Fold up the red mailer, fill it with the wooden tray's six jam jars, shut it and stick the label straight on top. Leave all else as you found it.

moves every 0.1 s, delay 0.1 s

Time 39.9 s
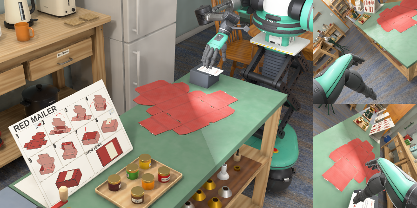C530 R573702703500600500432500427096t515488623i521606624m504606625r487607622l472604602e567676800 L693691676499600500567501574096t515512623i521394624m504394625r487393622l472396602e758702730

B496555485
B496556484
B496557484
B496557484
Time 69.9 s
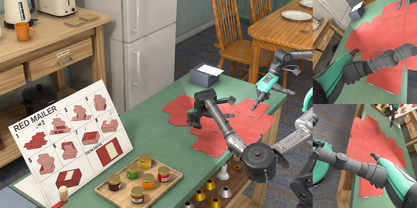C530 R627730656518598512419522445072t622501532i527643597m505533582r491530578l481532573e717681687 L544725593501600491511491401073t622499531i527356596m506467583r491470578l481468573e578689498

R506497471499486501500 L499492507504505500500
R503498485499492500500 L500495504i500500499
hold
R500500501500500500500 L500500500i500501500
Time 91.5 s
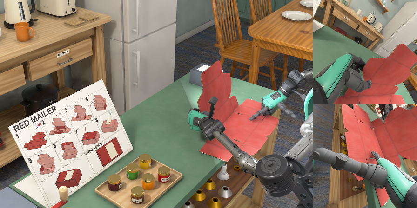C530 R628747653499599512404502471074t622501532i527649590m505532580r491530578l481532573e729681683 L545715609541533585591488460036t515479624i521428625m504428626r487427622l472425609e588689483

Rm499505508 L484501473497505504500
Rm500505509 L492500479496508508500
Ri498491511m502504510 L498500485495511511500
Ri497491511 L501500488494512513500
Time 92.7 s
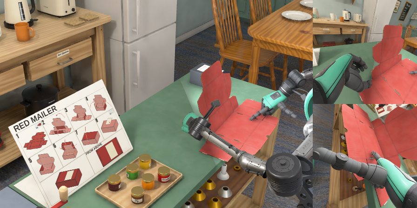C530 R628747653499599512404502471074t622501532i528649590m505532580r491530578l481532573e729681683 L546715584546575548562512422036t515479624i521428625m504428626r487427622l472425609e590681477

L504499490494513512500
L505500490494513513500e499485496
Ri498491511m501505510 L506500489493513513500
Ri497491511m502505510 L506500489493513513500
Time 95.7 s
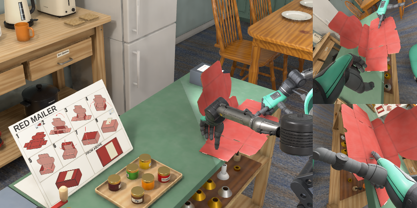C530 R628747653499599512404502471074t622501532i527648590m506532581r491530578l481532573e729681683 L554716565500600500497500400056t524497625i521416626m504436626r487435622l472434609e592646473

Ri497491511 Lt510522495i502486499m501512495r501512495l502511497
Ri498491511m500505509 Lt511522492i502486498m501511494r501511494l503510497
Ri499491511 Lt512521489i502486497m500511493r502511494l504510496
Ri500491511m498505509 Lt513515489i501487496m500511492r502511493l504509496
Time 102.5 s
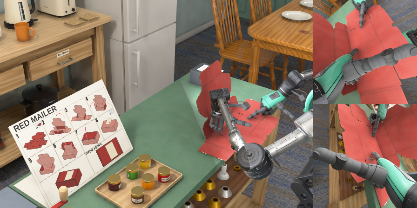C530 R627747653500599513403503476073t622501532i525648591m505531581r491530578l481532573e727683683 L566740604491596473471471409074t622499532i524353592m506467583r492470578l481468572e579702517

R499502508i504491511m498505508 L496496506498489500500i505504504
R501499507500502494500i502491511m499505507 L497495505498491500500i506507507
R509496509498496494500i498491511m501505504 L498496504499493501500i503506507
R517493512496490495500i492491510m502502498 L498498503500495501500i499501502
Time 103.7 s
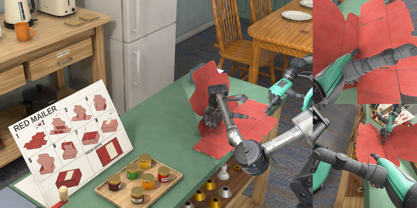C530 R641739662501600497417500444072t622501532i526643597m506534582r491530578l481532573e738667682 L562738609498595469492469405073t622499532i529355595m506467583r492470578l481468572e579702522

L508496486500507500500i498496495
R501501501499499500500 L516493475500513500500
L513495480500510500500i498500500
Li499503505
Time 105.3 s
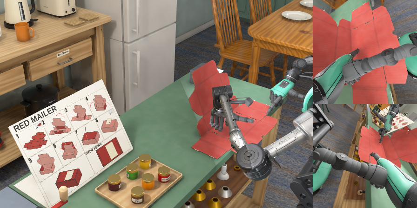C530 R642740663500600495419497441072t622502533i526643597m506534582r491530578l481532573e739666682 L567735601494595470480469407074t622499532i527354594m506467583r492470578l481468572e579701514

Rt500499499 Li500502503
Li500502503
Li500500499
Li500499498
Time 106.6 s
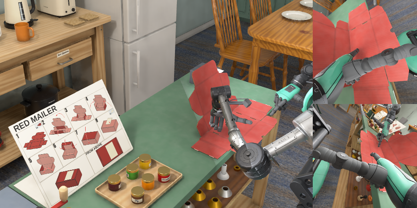C530 R645741650486599491416483449070t622503533i526643597m506534582r491530578l481532573e744659679 L566737602490595471471469409073t622499532i527355595m506467583r492470578l481468572e579701516

R502500491 L500501501500502500500
L500500501
hold
R500500500
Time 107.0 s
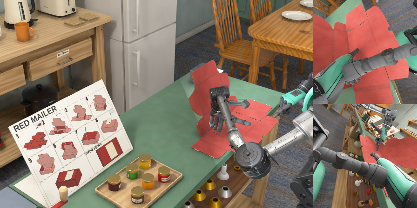C530 R646741646482598490415479452070t622503533i526643597m506534582r491530578l481532573e745658679 L565737602490595471468469410073t622499532i527354595m506467583r492470578l481468572e579701516

L500502499
L500505499
L500507500
L500507500i500499499
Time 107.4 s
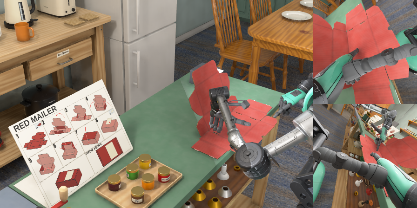C530 R646741646482598490415479452070t622503533i526643597m506534582r491530578l481532573e745658679 L565739602490595471468469410074t622499532i527354594m506467583r492470578l481468572e579701516

L500508500i501498497
L501509500i501497495
L501509500i501497495
L500509500i501497495
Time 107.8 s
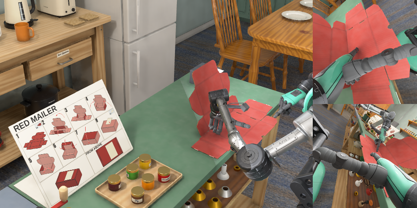C530 R646741646482598490415479452070t623503533i526643597m506534582r491530578l481532573e745658679 L565740602490596473468471410075t622499532i527351589m506467583r492470578l481468572e580702515

L500510500i501498496
L501509499i500501501
L501507499i499504508
Li498507512
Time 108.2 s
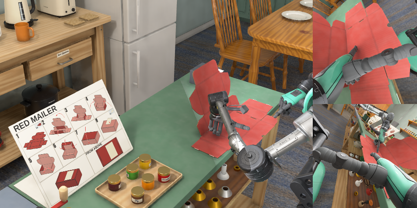C530 R646741646482598490415479452070t623503533i526643597m506534582r491530578l481532573e745658679 L565742602491596474468473409077t622499532i528347583m506467583r492470578l481468572e580703514

hold
Li499508512
Li499508512
L500509499
L500512498i500508512
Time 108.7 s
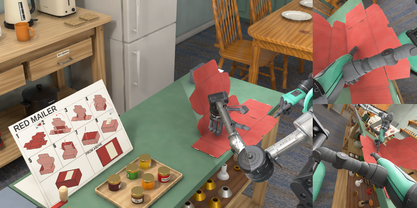C530 R646741646482598490415479452070t622503533i526643597m506534582r491530578l481532573e745658679 L565742602491596475468474409077t622499532i528348585m506467583r492470578l481468572e580703514

L500512498i500508512
L501512499i500508512
L501512499
L501513498
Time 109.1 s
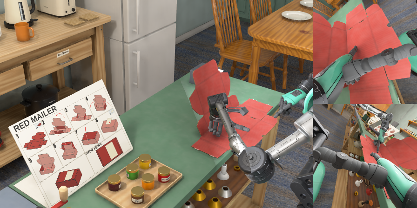C530 R646741646481598490415479452070t622503533i526643597m506534582r491530578l481532573e745658679 L565743602492597477468476408077t622499532i528348584m506467583r492470578l481468572e581703513

Li499508512
hold
hold
R500510489498503504500 L501513499i498508512
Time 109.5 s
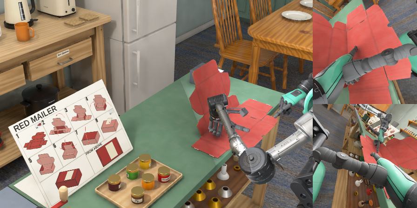C530 R646741646481598490415479452070t622503533i526643597m506534582r491530578l481532573e745658679 L565743602492597479468477408077t622499532i528348584m506467583r492470578l481468572e581703513

R501520477496506509500 L501514499
R500525472495507511500 L501514498
R498525474495507510500 L501515498
R496527477496507510500
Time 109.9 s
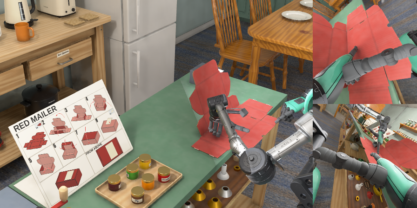C530 R646749636469594486415466461070t622503533i526643597m506534582r491530578l481532573e743665679 L565744602492598480467478408077t622499532i527348584m506467583r492470578l481468572e581703512

R494527481496508509500 Li499508512
R491525485497507508500 Li500508512
R488522489497506507500 L500515498
R485516493498505505500
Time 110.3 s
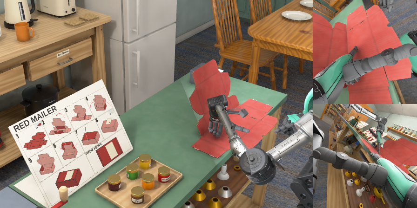C530 R643760628455588486416453471070t622503533i526643597m506534582r491530578l481532573e740680678 L565744603492598480467479408077t622499532i528348584m506467583r492470578l481468572e581703512

R482509497499504502500 L501515498
R479503500 Li499507512
R479500502500501500500
R487499503 L501515499
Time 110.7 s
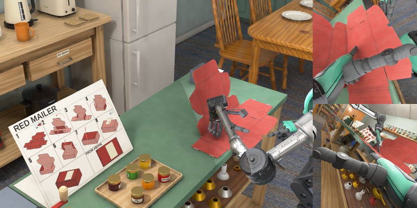C530 R635763626452587487417450476071t622503533i526643597m506534582r491530578l481532573e736688677 L565744602492598480467479408077t622499532i528347582m506467583r492470578l481468572e582704512

R495500503 Li498507512
L502514500i498507512
R499500501 L502514499
L501514499i498507513
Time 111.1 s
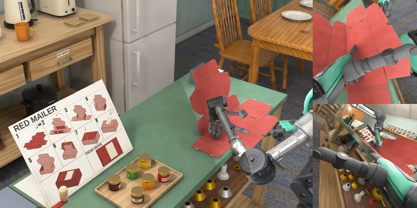C530 R633763627452587487417450476071t622503533i526643597m506534582r491530578l481532573e736689677 L565745602492598480467478408078t622499532i528345577m506467583r492470578l481468572e582704512

L501514499
L501515499i499506512
Li500506512m501499499
R499501502
R499502503 Li501507513
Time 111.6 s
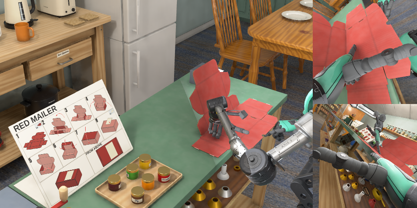C530 R633763626452587487417450476071t622503533i526643597m506534582r491530578l481532573e736689677 L565745602492598480467479408079t622499532i528344577m506466581r492470578l481468572e582704512

R498502503 L501515499m500499501
Li502507513m500500502
R499500502 Lm499500504
Li503507513
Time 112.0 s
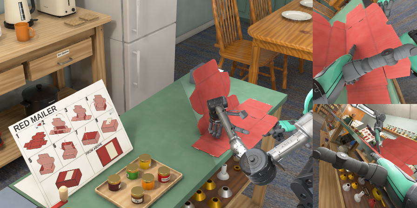C530 R633763627452587487417450476071t622503533i526643597m506534582r491530578l481532573e736689677 L565745602492598480468478408079t622499532i528344577m506467583r492470578l481468572e582704512

R499498502 Lm499499503
R499492503500499499500l501500499
R499485506501498497500 Li501507513m500498500
R498480508501497494500i501501500 Li500507513m501497499
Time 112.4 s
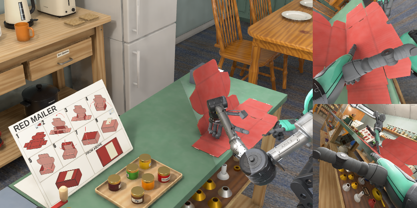C530 R633761627453587487416451475070t622503533i526643597m506534582r491530578l481532572e736686678 L565745603492598480468478408078t622499532i529344576m505467584r492470578l481468572e582704512

R498479508502496493500i501500501 Li499506513m501497498
R498480508502495494500i500502499l501499500 Lm502498498
R498483508502495494500i500503496l501499501
R498486507501496494500i499504495 Li502507513m501500502
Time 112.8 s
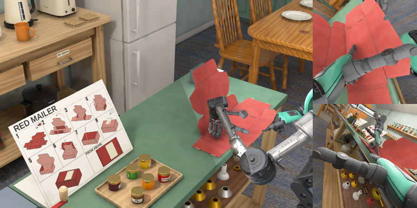C530 R633753630461591488414459469070t622503533i527641600m506534582r491530578l481532572e735677682 L565745603492597479468478408080t622499532i526344576m506465580r492470578l481468572e582704513

R498490505501497495500i498504495l500501502 Li506507513m500501504
R498494504i497504495 Li508507513m499502504
R498497504500499499500l499502501 Li509507513m499502504
Rl500502500 Li509507513m498501502
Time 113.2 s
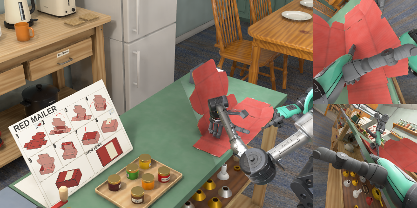C530 R633749632466593488413464466070t622502533i526641600m506534582r491530578l481532573e732672684 L565745603491597479468477408079t622499532i527344575m506467584r492470578l481468572e582704513

R498500502i498504495l500502499 Li509507513m499500499
Rl500501499 Lm500498497
Ri499504495l500499499 Lm501498497
R498500502l501497499 L502516496i506507513m502498498
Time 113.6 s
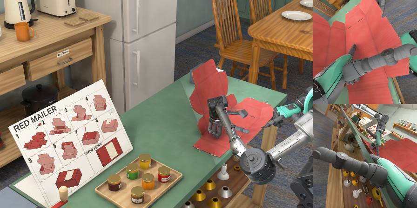C530 R633749632467593488413464466070t622502533i526641600m506534582r491530578l480533572e732671685 L565745603492597479469477408079t622499532i529344575m505467582r492470578l481468572e582704513

R497498510502496501500i500504495l501496500 Lm502498498
R497496521504491502500l501497500 L501516496i505507513m502498499
R496494529505488503500l501498501 Li505507513m502499501
R495494531506488504500i500504495l501501502 Lm501500503
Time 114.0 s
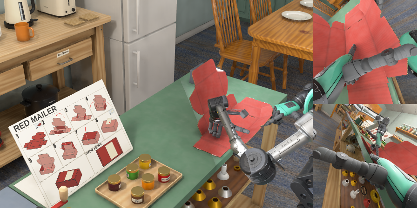C530 R633748638465593489419464455070t622502533i528642600m506534582r491530578l481529572e732666685 L565745603492597479469477408080t622499532i528344575m507466580r492470578l481468572e582704513

R494492530506490503500i497504495l500504502 Li506507513m500501504
R494490528506492502500i495504495 Li507507513m498501504
R493489527507493502500i492504495l500504501 Li508507513m497501504
R494489526507494502500i491504494l499504500 Lm497500503
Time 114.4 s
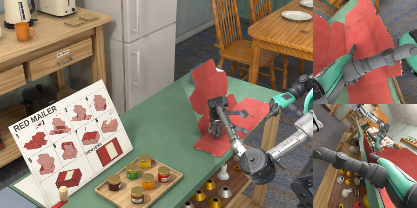C530 R630743649461592493428465440071t622502533i528643598m506534582r491531578l481533573e732662685 L565745603491597479469477408078t622499532i529344575m505468584r492470578l481468572e582704513

R491487522508495498500i490504494l499503500 Lm498498501
R489485518509497492500l500500499 Lm500497498
R487484516509498489500i494504494l501496500 Li506507513m502497499
R486484515509498488500i498504495l502497500e479484506 Li505507513m502496499
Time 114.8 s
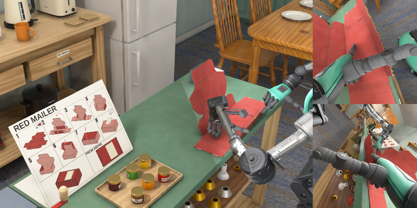C530 R627737656468595503431479431072t622502533i523645595m506534582r491530578l480534572e729657687 L565745603492597479470477407079t622499532i529343575m504467582r492470578l481468572e582704513

R485486512508501486500i502504495e474482508 Li505507513m502497499
R485490508505504484500i505503495r499501500l502500500e467480508 Lm502497500
R483491505504506484500i506503495r499500500e465482507 Lm502499503
R483492504503507484500i504503495m500499501e465485505 Li508507513m501500505
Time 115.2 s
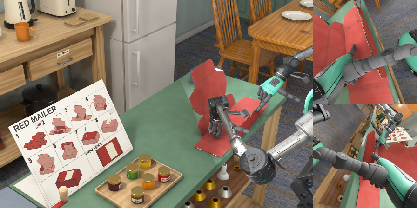C530 R623733659489599512428501431073t622502533i531647592m506533582r491531578l481532573e717650689 L565745603491597479470477408080t622499532i527344575m507465580r492470578l481468572e582704513

R480499504500506484500i499504495e460491505 Li509507513
R476506503496504485500i491504495r500500499e456499504 Lm499500505e499502509
R479510502495503489500i490501499m501502502e465506502 Li509507513m498500504
R485511504i489495508m501504503e480507501 Li509507513m498501502
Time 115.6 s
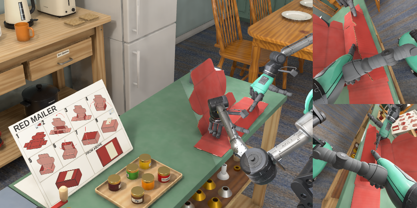C530 R617733659509599509426512434073t622502533i532651586m506531581r491530578l481532573e703649690 L565745603492598480470478407079t622499532i528343573m506467585r492470578l481468572e582704512

R491509505i489492511m500506503e491506501 Li509507513m498500498
Ri489491511m499506503e494502500 L502517496i508507513m498499496
Ri491491510m499500500 Li508507513m499498497
Ri493491510m500497498 Li507507513m501497498
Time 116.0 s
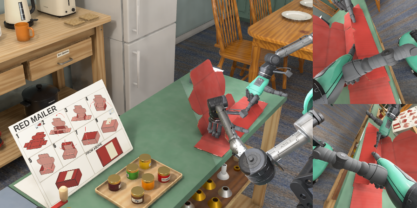C530 R615734659509599508426512434074t622502533i525646594m506537585r491530578l481532573e701650691 L565745604492597479470477407079t622499532i530344575m504467582r492470578l481468572e582704513

Ri495490510 L503516494i505507513m503497499
Ri498490510 L502517494i504507513m502497501
R499503504i500490510 Lm502498504
R506494503501500497500i502491509e507502500 Lm501499506
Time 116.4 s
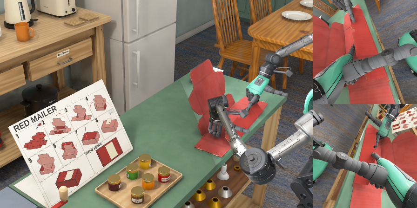C530 R615734659508599508426512434071t622502533i526643597m506534582r491530578l481532573e701650691 L565745603491597479470477408080t622499532i527343575m506466580r492470578l481468572e582704513

R514482502501498497500i502493507e519504500 Li507507513m501499506
R518478504501498499500i501499502 Li509507513m499499506
R518480508500498500500i498503498
R515486517498499501500i495508492 Lm498498504
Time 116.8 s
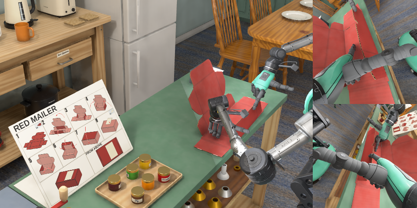C530 R622725661509599509429512431069t622502533i529638603m506534582r491530578l481532572e711652690 L565745603491597479470477408079t622499532i528343574m506468584r492470578l481468572e582704513

R513492526497499501500i493509490 Li509507513m498497501
R510498535496498502500i498506493 Lm498496499
R507501540496497503500i502501498 L502517495
R504503541496497503500i504500500 Lm500496500
